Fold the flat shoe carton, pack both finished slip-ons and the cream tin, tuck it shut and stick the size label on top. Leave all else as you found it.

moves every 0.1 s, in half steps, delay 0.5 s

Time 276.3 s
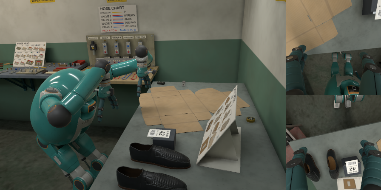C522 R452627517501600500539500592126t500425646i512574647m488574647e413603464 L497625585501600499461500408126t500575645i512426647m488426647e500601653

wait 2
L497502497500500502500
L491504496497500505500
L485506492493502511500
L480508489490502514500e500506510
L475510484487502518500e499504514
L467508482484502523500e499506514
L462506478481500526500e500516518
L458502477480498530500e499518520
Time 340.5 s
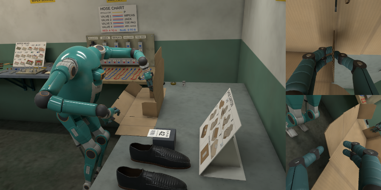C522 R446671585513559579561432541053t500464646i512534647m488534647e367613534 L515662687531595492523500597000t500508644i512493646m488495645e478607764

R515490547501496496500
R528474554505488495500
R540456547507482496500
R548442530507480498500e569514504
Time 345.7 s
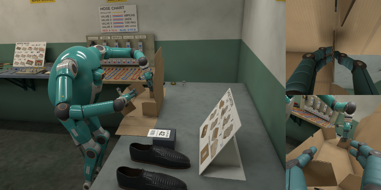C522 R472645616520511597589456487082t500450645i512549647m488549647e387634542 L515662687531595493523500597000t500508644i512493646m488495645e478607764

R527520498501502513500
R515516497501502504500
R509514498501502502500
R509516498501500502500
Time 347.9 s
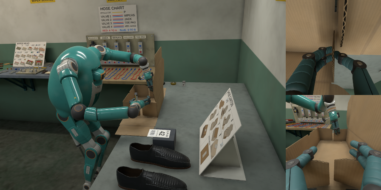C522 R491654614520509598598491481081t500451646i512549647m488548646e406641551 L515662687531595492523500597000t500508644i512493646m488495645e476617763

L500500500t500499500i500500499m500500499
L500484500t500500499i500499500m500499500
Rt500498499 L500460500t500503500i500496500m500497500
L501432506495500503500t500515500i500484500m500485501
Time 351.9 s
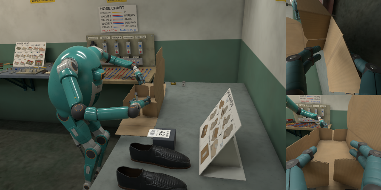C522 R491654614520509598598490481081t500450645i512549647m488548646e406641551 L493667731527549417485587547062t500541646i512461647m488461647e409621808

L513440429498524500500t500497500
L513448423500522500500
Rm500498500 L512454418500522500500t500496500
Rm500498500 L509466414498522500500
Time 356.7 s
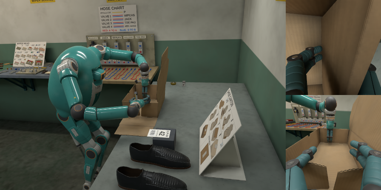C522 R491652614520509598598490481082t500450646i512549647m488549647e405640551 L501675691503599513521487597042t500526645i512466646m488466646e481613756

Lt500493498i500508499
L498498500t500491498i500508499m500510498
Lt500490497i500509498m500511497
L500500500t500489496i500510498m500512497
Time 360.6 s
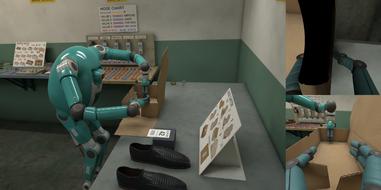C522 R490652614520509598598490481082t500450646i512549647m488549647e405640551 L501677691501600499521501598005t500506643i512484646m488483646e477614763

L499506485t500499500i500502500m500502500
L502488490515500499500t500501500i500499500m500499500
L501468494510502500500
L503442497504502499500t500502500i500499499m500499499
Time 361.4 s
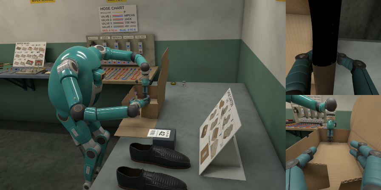C522 R491652614520509598598490481082t500450646i512549647m488549647e405640550 L501673689501600505522495597009t500506643i512480647m488480647e480613759

R461484416500500500500e458490477 L509444430498500501500t500511502i500496500m500496500
R452496400499500498500e451492480 L509480403t500514502i500490500m500490500e528490410
R448500401494500492500t500502500i500498500m500498500e452496484 L510510393t500508501i500494500m500494500
R444506418481498477500t500504500i500497500e448492483 L510544401t500515501i500486500m500486500
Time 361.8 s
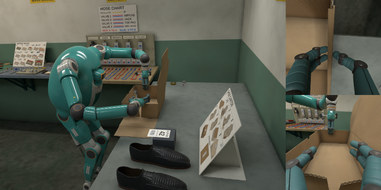C522 R490649613520509598598490481082t500450646i512549647m488549647e405640550 L502656689501600502522498597013t500509642i512479647m488478646e481606760

R439516438468496461500t500503500 L508574417t500505500i500495500m500495500
R444518462462494452500t500504500i500497500m500497500 L508592449t500511500i500489500m500489500
R449520479460494451500t500510500i500492500m500492500 L507604473t500505500i500494500m500495500
R453522489460496451500t500502500i500497500m500496500 L505592487t500513500i500487500m500487500
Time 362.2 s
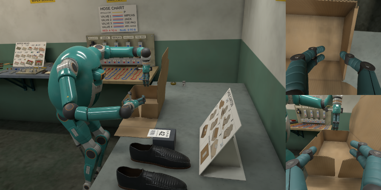C522 R481645595521510597597488481082t500450646i512549647m488549647e396636545 L503646672500600500522500597040t500527645i512470647m488469646e486600747

R455522491459496449500t500501500i500497500m500496500 L504572493t500516500i500485500m500484500
R456522493458496451500t500503500i500497500m500497500 L503548497i500489500m500489500
R456524493460496451500t500503500e422492506 L500532500i500496500m500496500
R454528493460496451500t500505500i500496500m500497500e416500517 L500522502
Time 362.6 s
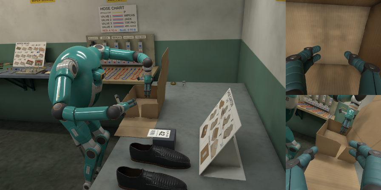C522 R468649582523527593589456490075t500454646i512546647m488546647e383633541 L505662657500600501522499597062t500538646i512459647m488459647e487607730

R452536493460498451500t500502500m500497500e410514530 L500520502
R454558493466504455500t500504500i500497500m500497500 L500516502m500501500
R459584492472510462500t500500499i500499500m500498500 Li500500499
R473592491485514478500t500499500
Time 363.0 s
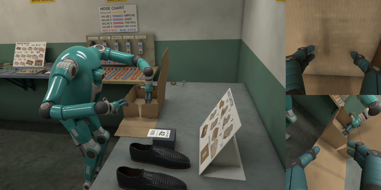C522 R459654580535545582567426512065t500459646i512541647m488541647e367631540 L506676655500600500523500597092t500554646i512445647m488444647e485616727

R487588493496516491500 L501516502500498502500m500501500
R510558492500512498500
R527526492
R524506495 L501516504500500502500t500498501i500500501
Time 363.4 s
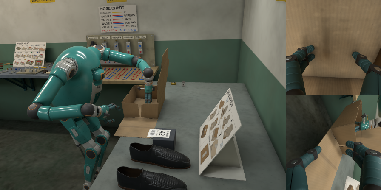C522 R449665578552552568539415535058t500462646i512537647m488538647e347635547 L506678655501600500523500597093t500556645i512446647m488445647e485617727

hold
hold
Lt500498501m500502500
R504500499 Lt500498501
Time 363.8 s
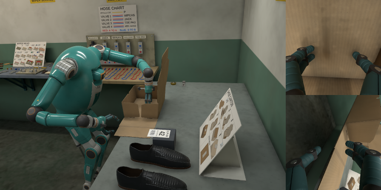C522 R448681576562550561535413535060t500461646i512537647m488538647e340645558 L506678655501600500522499598094t500557645i512446646m488445646e485617727

R523498491 Lt500497501
R542492481i500501500m500501500
R550474473500498500500 L500516502m500501501
R546450472500494498500t500499500i500502500m500502500
R528426480502488499500
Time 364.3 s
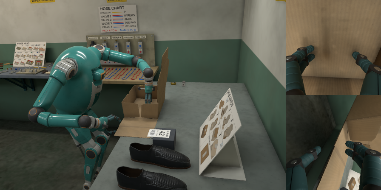C522 R449681576562550560536414535060t500461646i512537647m488538647e341645557 L506678655501600501522499597094t500556645i512446647m488445646e485617727

R511412490502486500500t500498500i500502500m500502500e526458461
R509406504500482498500e528456462
R516410518502480499500t500498500i500502500
R524412527502478499500 Lt500496501
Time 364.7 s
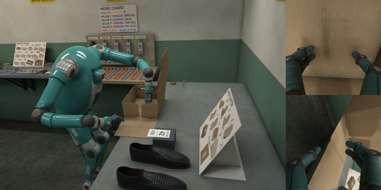C522 R457678572561550561535413535060t500461646i512538647m488538647e348645554 L506678655501600501522499598093t500556646i512446647m488446646e485617727

R529416534502478499500
R534426545502478499500t500502500 Lm500499500
R538434557500476500500
R542444564500476500500t500503500
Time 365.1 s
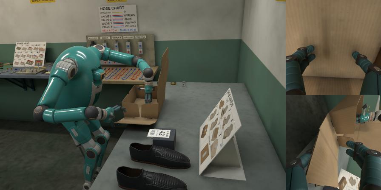C522 R460660570555549568531413538065t500457646i512539647m488540647e355638546 L506678655501600500522499598093t500556646i512446647m488447647e485617727

R545450571500478500500t500504499 Lt500496500i500500499
R543466576502478500500
R542478582502478500500t500502500i500499500m500499500e587496513
R539492586500482500500t500503500i500497500m500497499 L500516502
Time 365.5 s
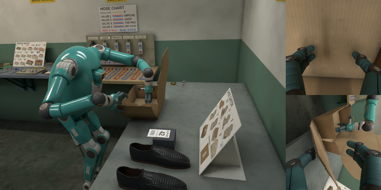C522 R466641578544547577523412541068t500456646i512541647m488540647e369632540 L506678655501600501522499598093t500556646i512446647m488446647e485617727

R535506583496486499500t500505500i500495500m500495499 Lt500496501i500500501
R528522571494492501500t500507499i500494499m500494499
R520530552491498502500t500507499i500493499m500493499
R510534527489500502500t500508499i500493499m500493499
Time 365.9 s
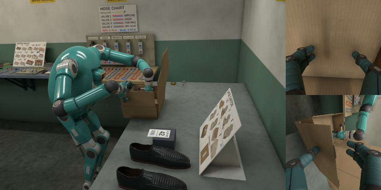C522 R475631594529547583516412545065t500458645i512541647m488540647e388629539 L506678655501600501522499598093t500556645i512446646m488446646e485617727

R501534504485500503500t500509500i500493500m500493500
R498532491476500505500t500508500i500492500m500493500
R499530487467500508500t500506499i500491499m500492499
R499522485456500510500t500506500i500491499m500490499
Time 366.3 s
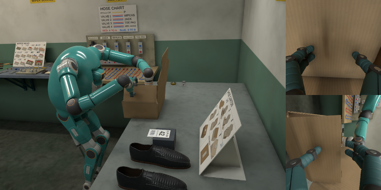C522 R482631611520550584511413548058t500461645i512537646m488536646e404629544 L506678655501600501522499598093t500555645i512446646m488446646e485617727

R498518483448500512500t500504500i500492499m500492499 Lm500500501
R498516483452500511500t500500501i500497500m500497500
R498514483463500507500t500494502i500504501m500505501
R498516483481500504500t500481503i500517502m500518502 Lt500496501
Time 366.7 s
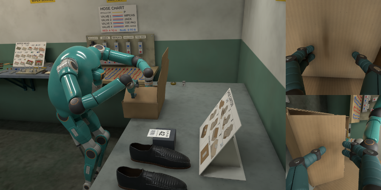C522 R483639613517563575514423562033t500476643i512527646m488527646e408626543 L506678655501600501522499598093t500555645i512446647m488446646e485617727

R498522483t500492502i500508502m500509502
R499528487504500501500t500489500i500515501m500515501
R501532496511500498500t500497500i500508501m500509501
R504536507517500496500t500489500i500517500m500517500
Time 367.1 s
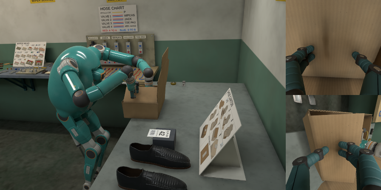C522 R482642610512585552519447583021t500481643i512520645m488519645e415617543 L506678655501600501522499598093t500555645i512446647m488446647e485617727

R506532516522500495500t500488500i500519499m500519499
R507520514i500518499m500518499
R504508507504500499500i500512499 Lm500499500
hold
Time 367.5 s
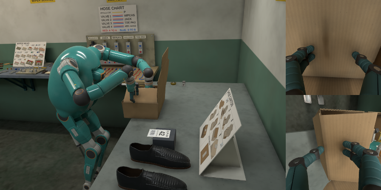C522 R481646606511588545520453586047t500468645i512531646m488532646e414616543 L506678655501600500522499598093t500555646i512446647m488446647e485617727

Ri500501500m500500499 Li500500499
Ri500496500m500497500
Ri500492501m500495501
Ri500490501m500493501
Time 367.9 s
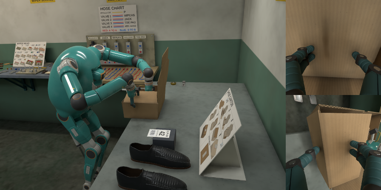C522 R482652608513582555518443580078t500455645i512551646m488551646e410623543 L506678655501600500522499598093t500555646i512446647m488446647e485617727

Ri500489501m500492501
Ri500490501m500493501
Ri500491500m500494500 Lt500496500
Rm500495500 Li500500501
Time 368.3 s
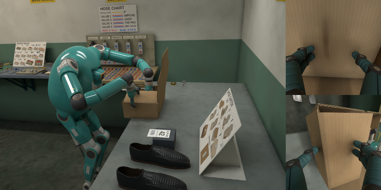C522 R482652609513582556518443580084t500454645i512555646m488555645e410623543 L506678655501600501522499598092t500555646i512446646m488446647e485617727

Ri500494500
hold
R503512503493500502500t500498500i500498500m500500501
R506530510480500505500 Lt500496501
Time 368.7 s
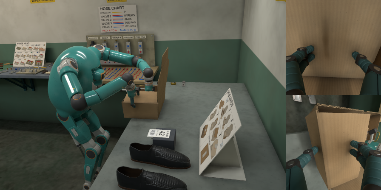C522 R482652609513582556518443580077t500453645i512547647m488547647e410623543 L506678655501600501522499598092t500555646i512446646m488446647e485617727

R507542512469498507500t500501500m500499500 Lm500501500
R507544512461498507500
R505546505457500508500t500505500m500500499
R502550499456502510500t500505500m500501500
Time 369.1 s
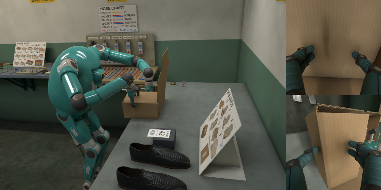C522 R482652609513582556518443580074t500453645i512544646m488545646e410623543 L506678655501600500522499598093t500555645i512446647m488445647e485617727

R500548492459500508500t500512500
R499540485461500509500t500512500
R500532484463500507500t500512500 Lt500496501
R500528484468500507500t500512500i500499500
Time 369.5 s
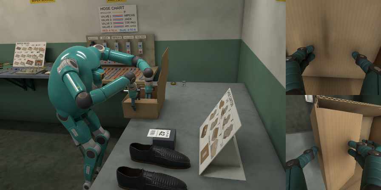C522 R483661611508594534520465591073t500453645i512543646m488544647e421621548 L506678655501600501522499598093t500555645i512446647m488446646e485617727

R502526482474500506500t500512500
R507526481481500504500t500512500
R506520485489500502500t500505500
R504510493t500505500
